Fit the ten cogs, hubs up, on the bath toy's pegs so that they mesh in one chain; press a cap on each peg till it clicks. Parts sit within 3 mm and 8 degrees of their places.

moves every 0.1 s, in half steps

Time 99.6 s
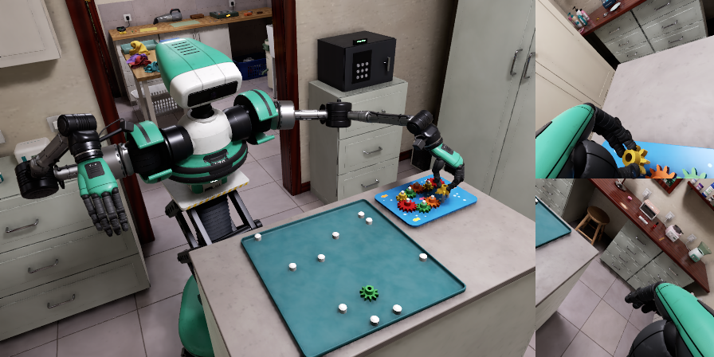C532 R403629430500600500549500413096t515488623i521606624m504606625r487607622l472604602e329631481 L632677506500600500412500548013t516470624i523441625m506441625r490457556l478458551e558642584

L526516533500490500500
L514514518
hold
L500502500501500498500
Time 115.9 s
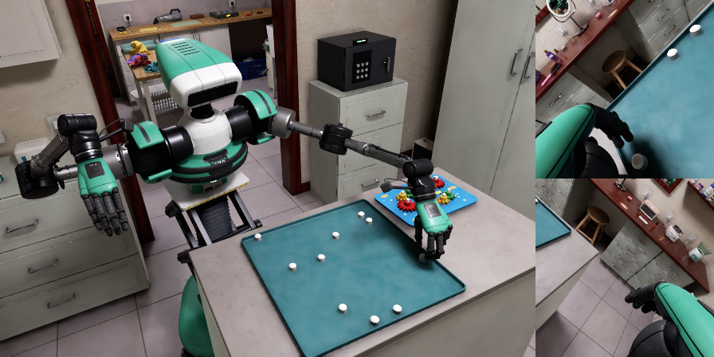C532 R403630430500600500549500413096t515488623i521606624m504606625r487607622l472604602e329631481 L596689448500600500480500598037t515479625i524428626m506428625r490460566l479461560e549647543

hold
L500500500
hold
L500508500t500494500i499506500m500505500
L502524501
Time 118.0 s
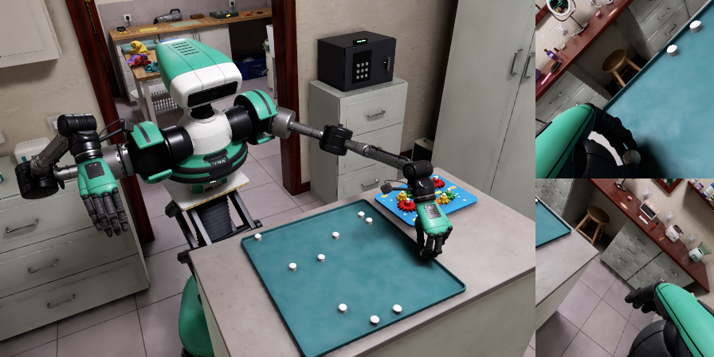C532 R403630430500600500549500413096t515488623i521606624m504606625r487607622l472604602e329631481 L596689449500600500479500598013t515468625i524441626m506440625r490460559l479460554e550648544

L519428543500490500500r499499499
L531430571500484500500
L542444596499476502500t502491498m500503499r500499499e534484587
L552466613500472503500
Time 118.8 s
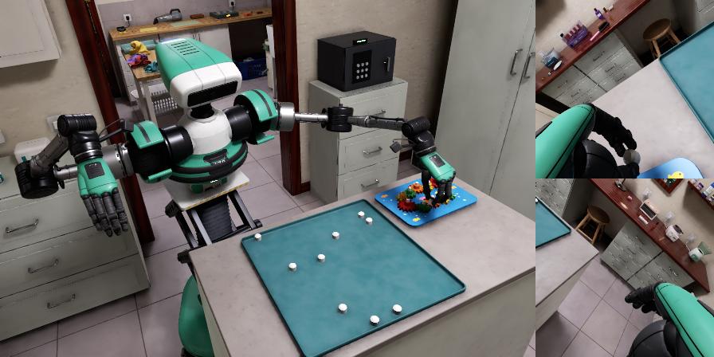C532 R403630430500600500549500413096t515488623i521606624m504606625r487607622l472604602e329631481 L615675490501600500446501584013t515468625i524441626m506440625r490458558l479459552e558645578

L546506601502476501500
L539512584502480501500
L530518565502484501500
L520522544502490501500
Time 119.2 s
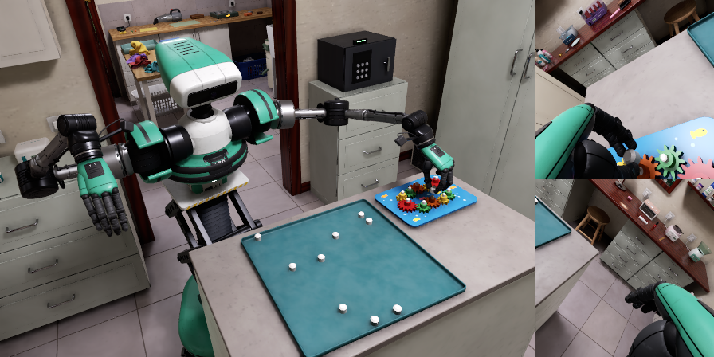C532 R403630430500600500549500413096t515488623i521606624m504606625r487607622l472604602e329631481 L623678506500600500435500576013t515468625i524441626m506440625r490458558l479459552e557643590

L510520524500494500500
L505514511
hold
hold
L500500500
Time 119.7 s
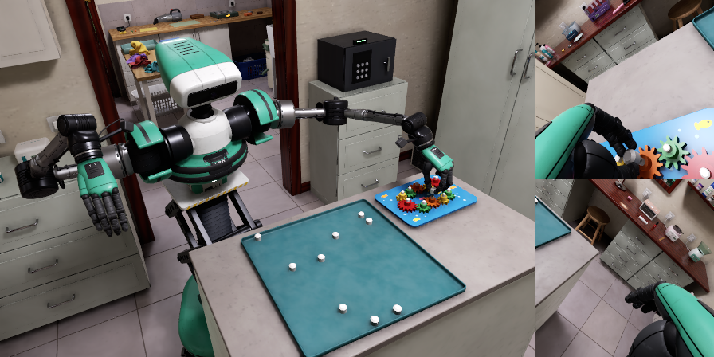C532 R403630430500600500549500413096t515488623i521606624m504606625r487607622l472604602e329631481 L624681508500600500433500575013t515468625i524441626m506440625r490458558l479459552e557644593

hold
L500504500
L500512500
L500518500
L500516500
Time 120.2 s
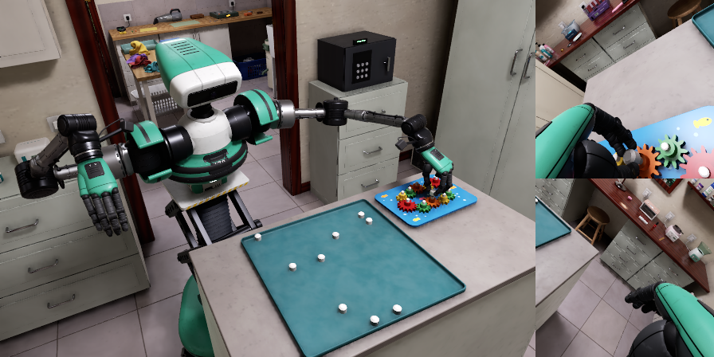C532 R403630430500600500549500413096t515488623i521606624m504606625r487607622l472604602e329631481 L624682508500600500433500575013t515468625i524441626m506440625r490458558l479459552e557644593

L500512500
L500510500
L499508502
hold
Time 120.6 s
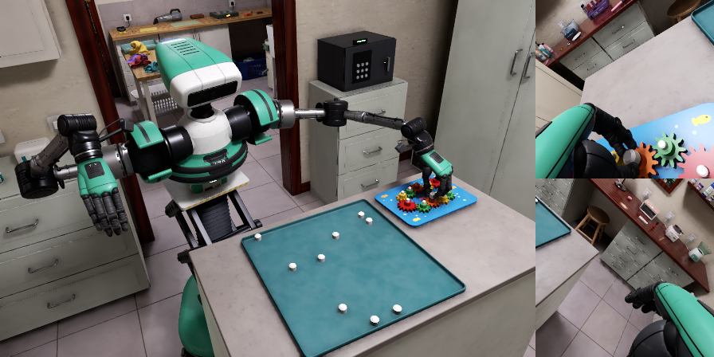C532 R403630430500600500549500413096t515488623i521606624m504606625r487607622l472604602e329631481 L624685508500600500433500575013t515468625i524441626m506440625r490458558l479459552e557645593

hold
hold
L500502500t502484495i498509497m500506497
L500504500t503475491i497513495m500510495
L500510500t504471488i497515494m500512494r499499499l500499499
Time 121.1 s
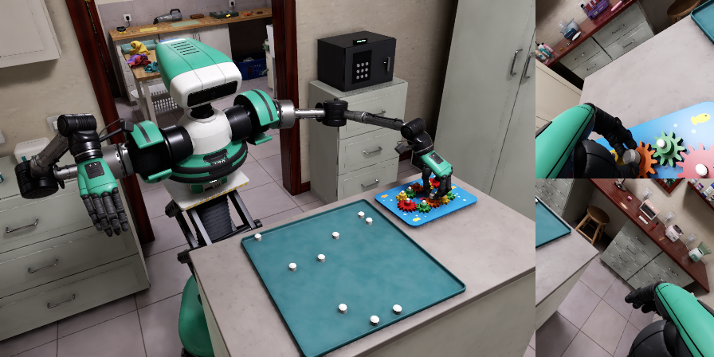C532 R403630430500600500549500413096t515488623i521606624m504606625r487607622l472604602e329631481 L624686508500600500433500575012t515467625i524441626m506441625r490458558l479459552e557645593

L500514500i497516494r499499498
L500518500i497515494
L500520500
L500520500
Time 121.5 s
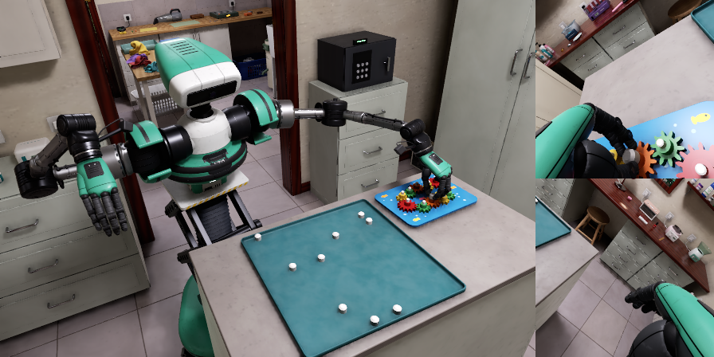C532 R403630430500600500549499413096t515488623i521606624m504606625r487607622l472604602e329631481 L624686508501600499433501574011t515467624i525442625m507441625r490457557l478458551e556645593

L500518500
L500510500
L500500500
L500496500
L500492500e502488501
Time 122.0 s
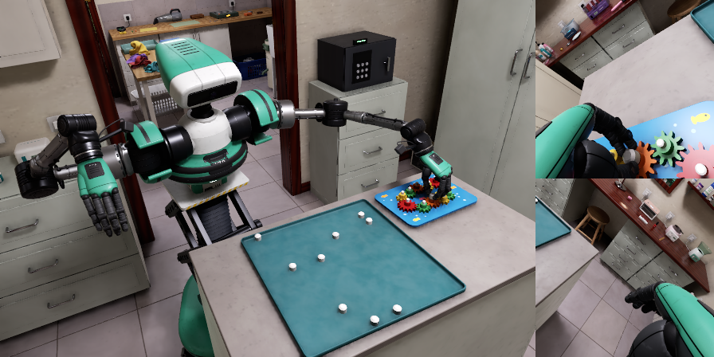C532 R403630430500600500549500413096t515488623i521606624m504606625r487607622l472604602e329631481 L624686508500600500433500575011t515467624i525441625m507441625r490457557l478458551e556645593

Le502488501
hold
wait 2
L500496500t502485496i498508498m499506498
Lt499500500i500501500m500501500
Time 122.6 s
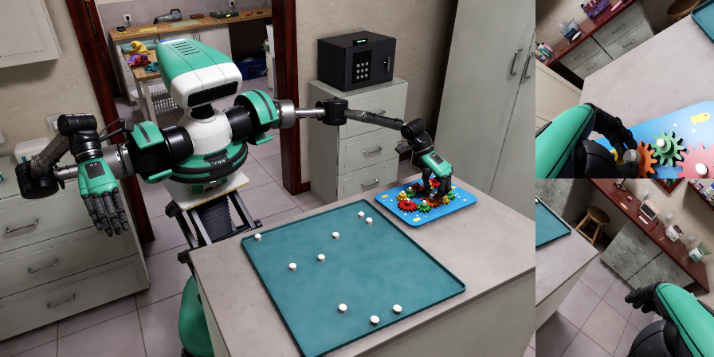C532 R403629430500600500549500413096t515488623i521606624m504606625r487607622l472604602e329631481 L624686508500600500433500575012t515468625i525441626m507440625r490457557l478458551e557643593

L497494500t500501500i500499500m500499500
L497490500t500501499i500499499m500498499
L499476502t500501499i500498499m500498499
L495464497t500502500i500498500m500498500
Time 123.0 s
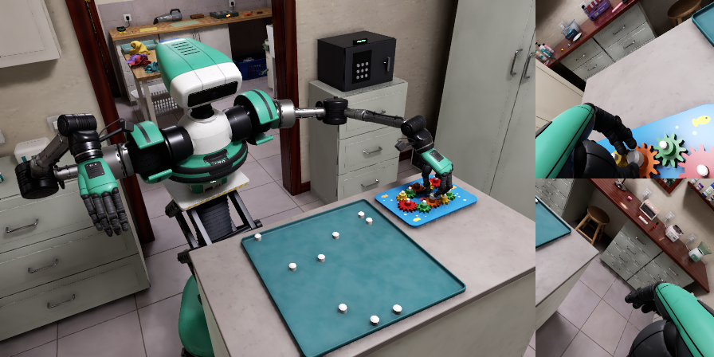C532 R403630430500600500549500413096t515488623i521606624m504606625r487607622l472604602e329631481 L624682508500600500433500575016t515469624i525439625m507438625r490457557l478458551e557643593

L479460478500502500500t500507500i499491500m500492500r500500502l500501501
L459464454500504500500t500510500i499489500m500490500r501503504l501503503
L436476431502506501500t500507500r500502506l501502505
L419484411502506501500m499497501
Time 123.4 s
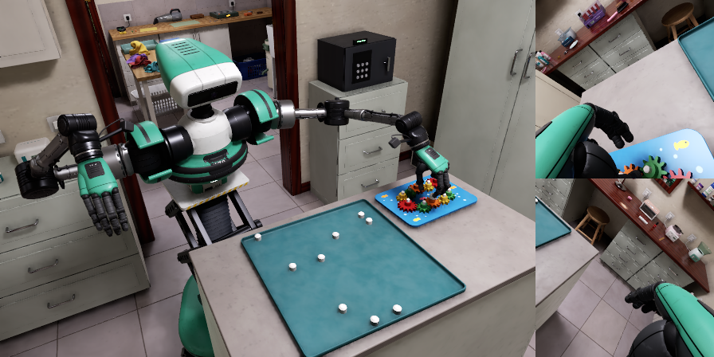C532 R403630430500600500549500413096t515488623i521606624m504606625r487607622l472604602e329631481 L614676497500600500436500577035t515478624i524428625m507428625r490460562l479461555e557643590

L411492400500508500500r500500502l500500502
L408496398500508500500r500500502l500500502
L408500398500508500500r500500502
L408500398500508500500r500500502l500500502
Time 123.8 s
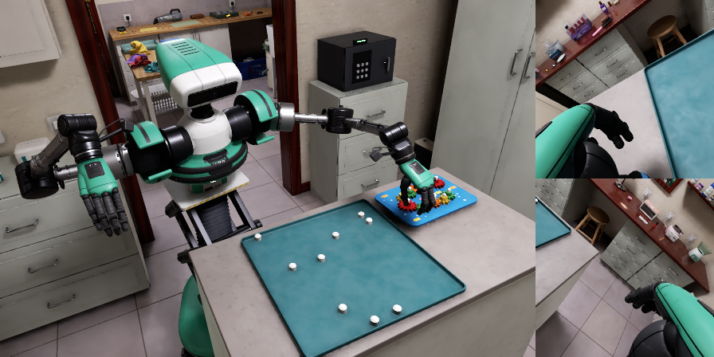C532 R403630430500600500549500413096t515488623i521606624m504606625r487607622l472604602e329631481 L597675479500600500439500580036t515479624i524427625m506428626r490460564l478461558e558646577

L408500398500508500500r500500502e494506422
L408498398500508500500l501500501e489502419
L408498398498508499500e484500415
L408500398500510500500
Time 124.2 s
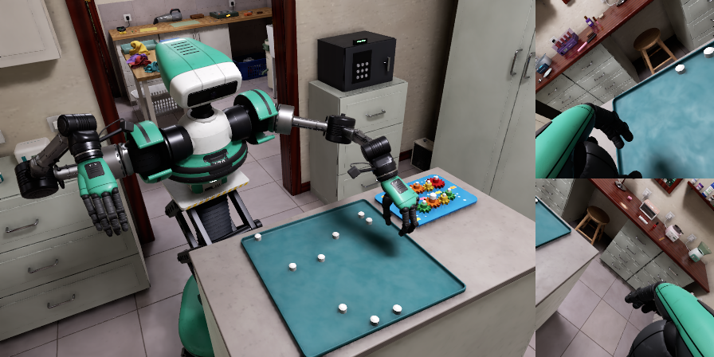C532 R403630430500600500549500413096t515488623i521606624m504606625r487607622l472604602e329631481 L575675455500600500445500583036t515479624i524427625m506428626r490460566l479461559e556647560

L408500398500510500500
L408498398498508499500
L407498400498508499500
L407498400497508500500e447488406
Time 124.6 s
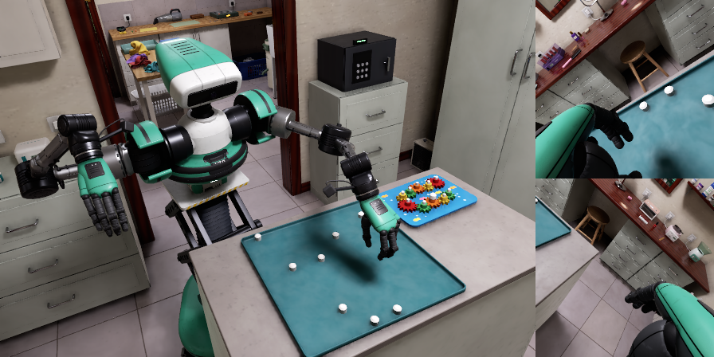C532 R403630430500600500549500413096t515488623i521606624m504606625r487607622l472604602e329631481 L556675433500600501450499587036t515479624i524427625m506428626r490460566l479461559e548646540

L408502398499508502500e435482408
L411506400498508499500e426482411
L422522413498506499500e424490424
L435540429498506499500e430500440
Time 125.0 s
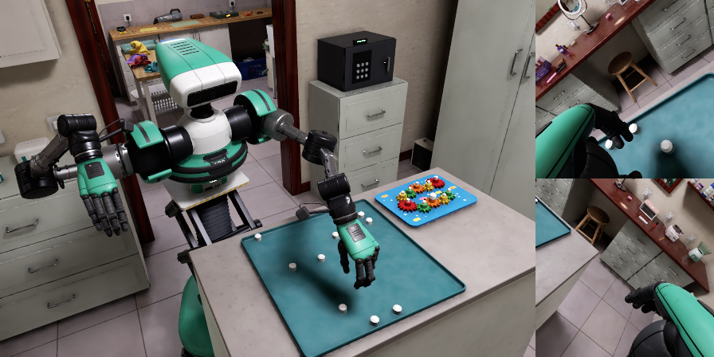C532 R403630430500600500549500413096t515488623i521606624m504606625r487607622l472604602e329631481 L538678414500600501455499589036t515479624i524427625m506428626r490460566l479461559e533643521

L456554452
L476554471
L492542487
L498528496
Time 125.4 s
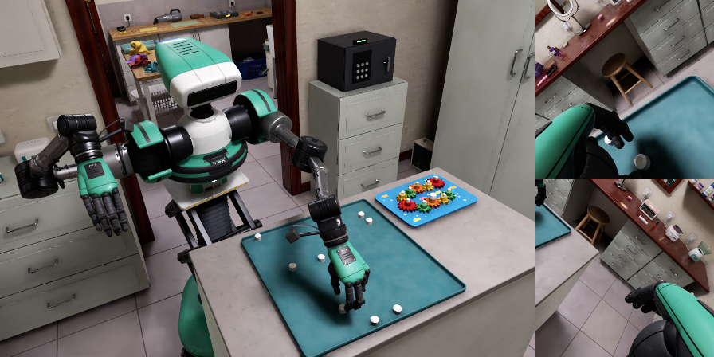C532 R403630430500600500549500413096t515488623i521606624m504606625r487607622l472604602e329631481 L533688408500600500456500590036t515479624i524427625m506428626r490460566l479461559e524645515

L500514500
hold
hold
L500516500t500497500i499503500m500504500
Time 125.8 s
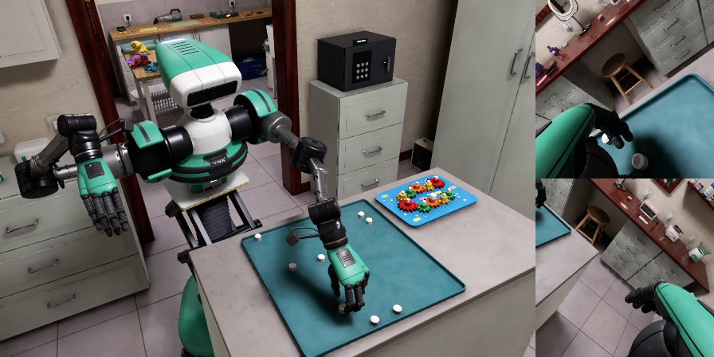C532 R403630430500600500549500413096t515488623i521606624m504606625r487607622l472604602e329631481 L533689408500600500456500590036t515479624i524427625m506428626r490460566l479461559e524646515

L499530502t500495500i499505500m500506500
L499530502t500495500i500505500m500506500
L500516500t500496500i500505500m500506500
Lt500496500i500505500m500506500
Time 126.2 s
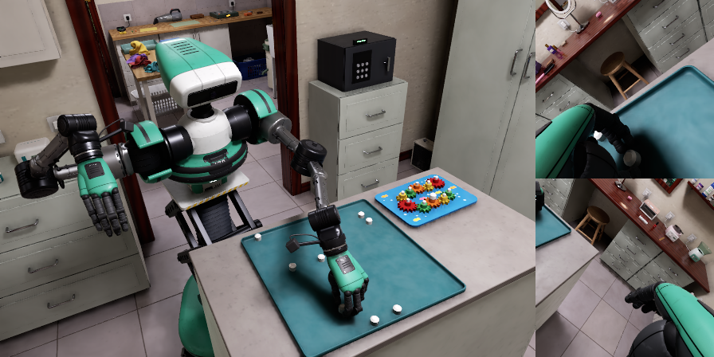C532 R403630430500600500549500413096t515488623i521606624m504606625r487607622l472604602e329631481 L533695408500600500456500590024t515473624i524433625m506435626r490460566l479461559e524649516

Lt500496500i500505500m500506500
L500500500t500496500i500505500m500506500
Lt500496500i500505500m500506499
Lt500501500i500505500m500501499
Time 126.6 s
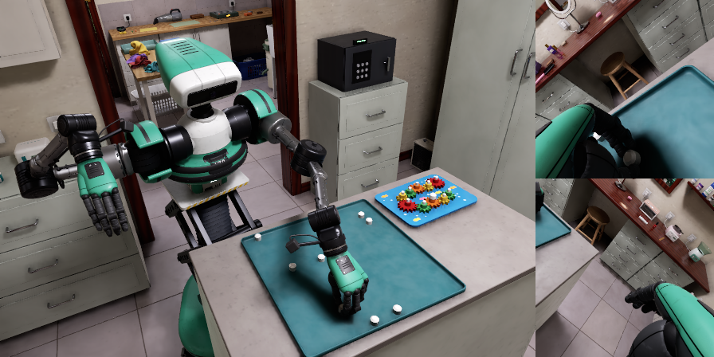C532 R403630430500600500549500413096t515488623i521606624m504606625r487607622l472604602e329631481 L533695408500600500456500590015t515470625i524440626m506441626r490460566l479461559e523649516

Li500506500
Lt500495499i500501499m500503499
Lt501489498i499502499m500505499r500500498l500500499
Lt501491498i499500499m500504499r500500497l500500497
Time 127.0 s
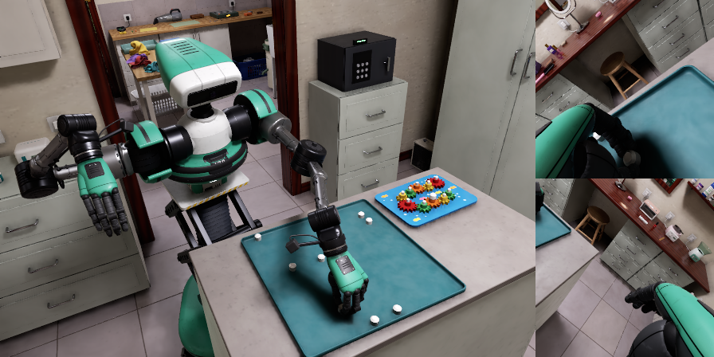C532 R403630430500600500549500413096t515488623i521606624m504606625r487607622l472604602e329631481 L533695408500600500456500590013t515470625i524441626m506442626r490460565l479461558e523649516

L500494503i499502499r500500497
L500486503t500494498r500500497l500500498
L502468504i500503499l500499498
L506452509
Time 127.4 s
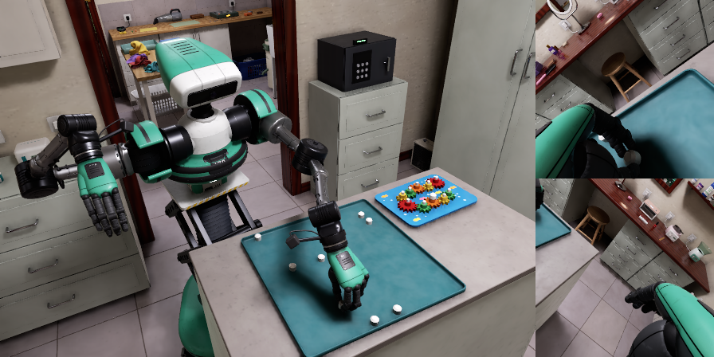C532 R403630430500600500549500413096t515488623i521606624m504606625r487607622l472604602e329631481 L533692409500600500456500590014t516470624i524441625m506442626r490460562l479461556e524648516

L519436525r500499498
L535428547500498500500
L554436573500494500500e575486560
L566454593502492501500t500493499m500505498r500499499l500500499
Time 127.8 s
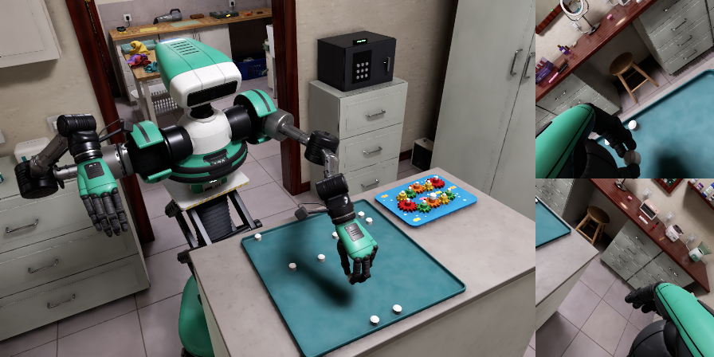C532 R403630430500600500549500413096t515488623i521606624m504606625r487607622l472604602e329631481 L542677420501600499453501588014t516470624i524441625m506442626r490459560l478460555e535645524

L575476605502492501500t500492498i499503499l500499499
L577490609502494501500r500499498l500499498
L579500610502494501500m499506497
L577500609502492501500e550504602
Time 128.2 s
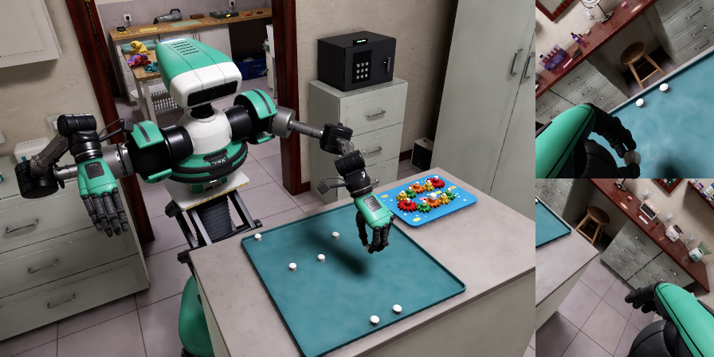C532 R403630430500600500549500413096t515488623i521606624m504606625r487607622l472604602e329631481 L557675442500600499449501586013t516470624i524441625m506442626r490458558l478459553e550648544

L579502607502492501500e542498603
L579500607502492501500
L577500609502492501500
L577500609502492501500
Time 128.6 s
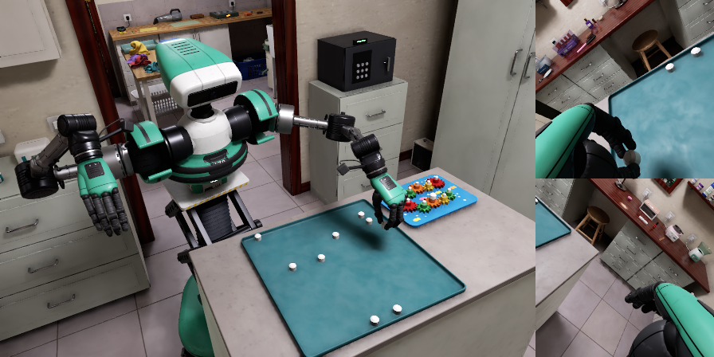C532 R403630430500600500549500413096t515488623i521606624m504606625r487607622l472604602e329631481 L574675464500600499444501583013t516470624i524441625m506442625r490458558l478459552e557647565

L577500609502492501500
L579500607502492501500
L577500606502494501500
L575502605502494501500
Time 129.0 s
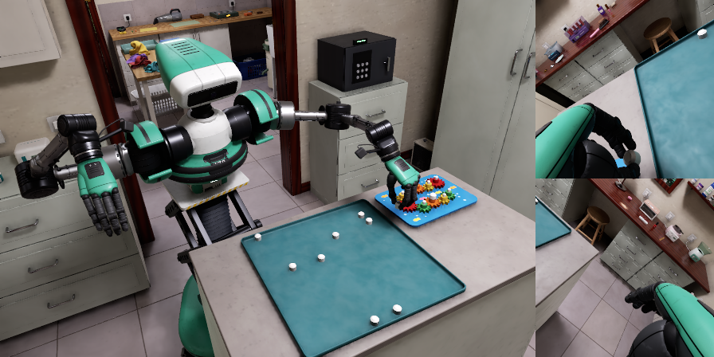C532 R403630430500600500549500413096t515488623i521606624m504606625r487607622l472604602e329631481 L590675487500600500440500580013t516470624i524441625m506442625r490458558l478459552e558645586

L568504595500494500500t499492498m500505498r500500499
L558508580500494500500
L547514562501494498500
L535520547
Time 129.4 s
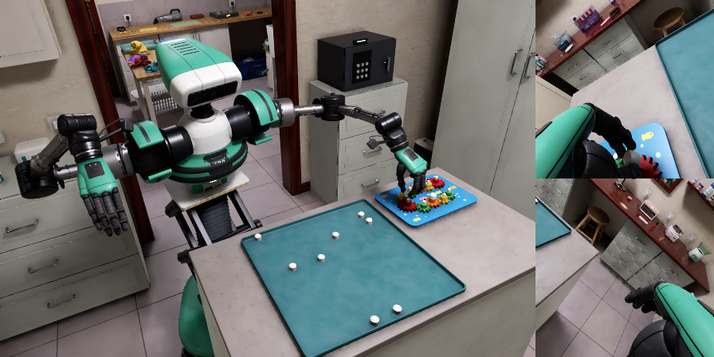C532 R403630430500600500549500413096t515488623i521606624m504606625r487607622l472604602e329631481 L601678502500600500437500577013t515470624i524441625m506442625r490458557l478459552e555641599

L521522529502498501500
L511518515
L504510505
hold
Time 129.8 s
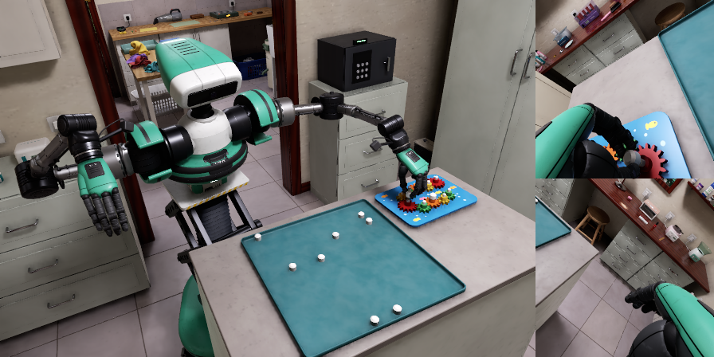C532 R403630430500600500549500413096t515488623i521606624m504606625r487607622l472604602e329631481 L604681506500600500436499577013t515470624i524441625m506442626r490458557l478459552e554641602

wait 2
L500506500
L499514502
L499518502
L500514500
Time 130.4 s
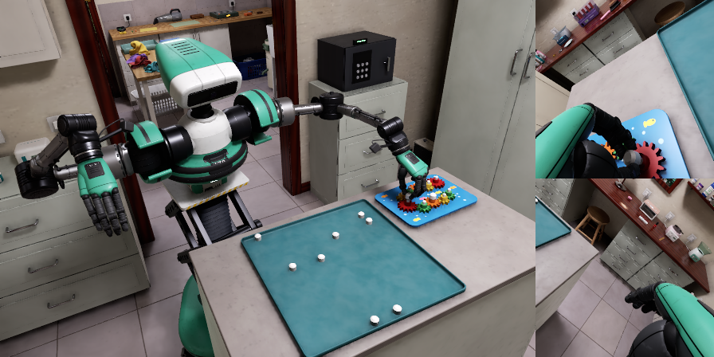C532 R403630430500600500549500413096t515488623i521606624m504606625r487607622l472604602e329631481 L603683506500600500436499577013t515470624i524441625m506442626r490458557l478459552e554641602

L500512500
L500510500
L500506500
hold
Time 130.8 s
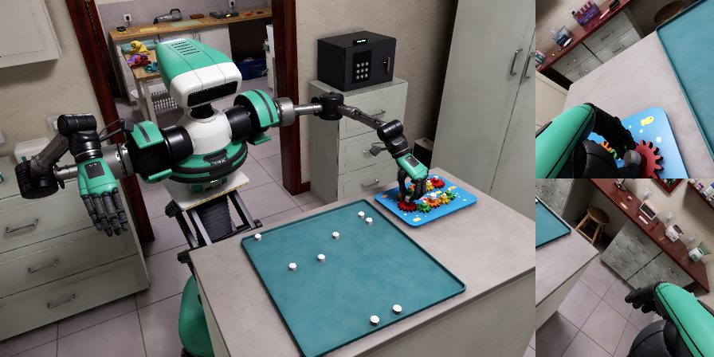C532 R403630430500600500549500413096t515488623i521606624m504606625r487607622l472604602e329631481 L604685506500600500436499577013t515470624i524441625m506442626r490458557l478459552e554641602

hold
Lt498492498
Lt498490497i500504499m500507497
L499502502t500481494i499508497m500511494r500500501
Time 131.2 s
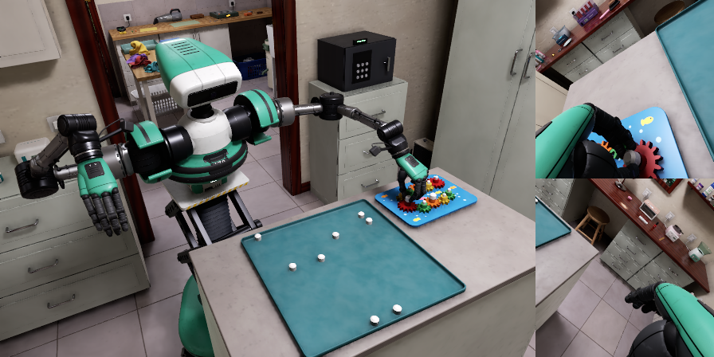C532 R403630430500600500549500413096t515488623i521606624m504606625r487607622l472604602e329631481 L603685506500600500436499577013t514469624i524441625m506442625r490458557l478459552e554641602

L499504502t502473490i498512496m499515492r499500500
L499510502t502473490r500499499l500500499
L500514500
L500518500t502473490
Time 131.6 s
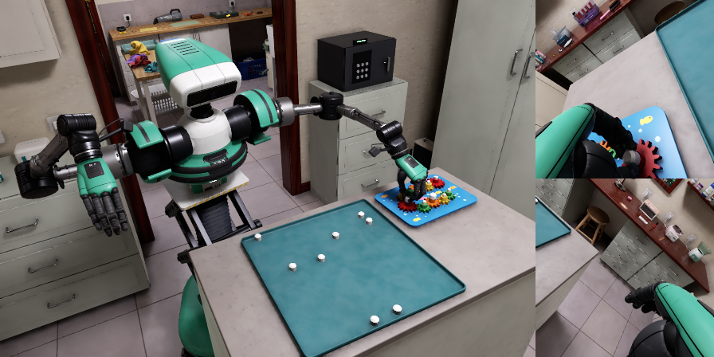C532 R403630430500600500549499413096t515488623i521606624m504606625r487607622l472604602e329631481 L603686506500600500436500577011t514469624i524443625m506443625r490457557l478459551e554641602

L500520500l501499499
hold
hold
L500510500
L499500502
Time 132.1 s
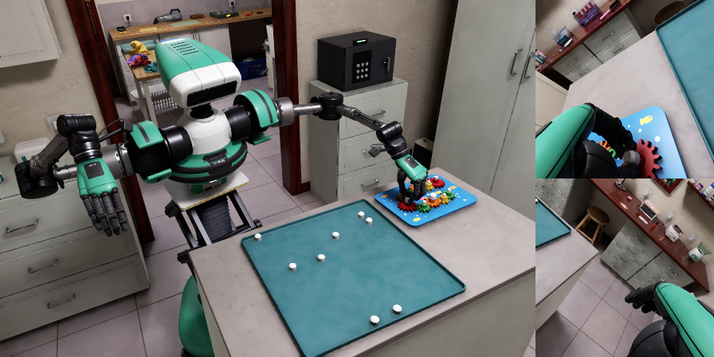C532 R403630430500600500549500413096t515488623i521606624m504606625r487607622l472604602e329631481 L603686506500600500436500577011t514468624i524442625m506443625r490457557l479458551e554641602

L500496500
L500492500
hold
hold
hold
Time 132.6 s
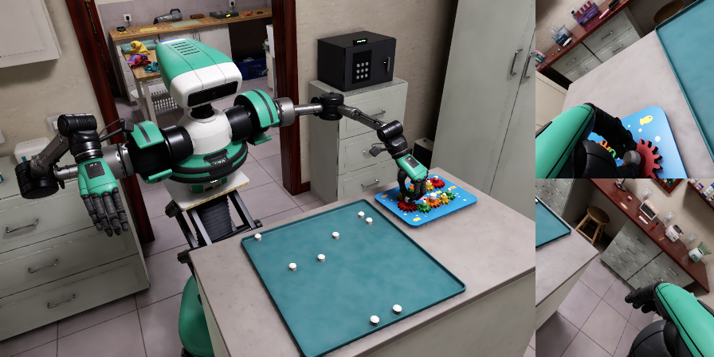C532 R403629430500600500549500413096t515488623i521606624m504606625r487607622l472604602e329631481 L603686506499600500436499577011t514468624i524442625m506443625r490457557l479458551e554641602

L500496500t501486496i499506498m500508497
L500498500t500501500i500501500m500501500
L499496502i500499500m500499500
L499488502t500501500i500498500m500499500
L499474502t500501499i500498499m500498499
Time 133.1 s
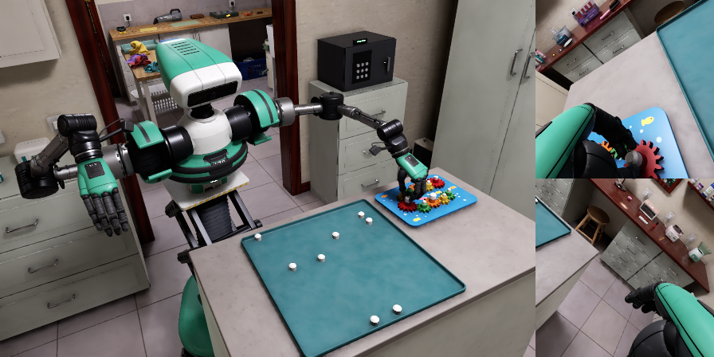C532 R403630430500600500549500413096t515488623i521606624m504606625r487607622l472604602e329631481 L603684506500600500436500577015t515470625i524440626m506441626r490457557l479458551e554641602

L495464497t500502500i500498500m500498499
L482462477500504500500t500507500i500491500m500491500r500502503l500501501e506496485
L464468450500508500500t500508500i499489500m500488500r500503504l501502505e510502468
L444474424500512500500i499491500r500503504l500502504
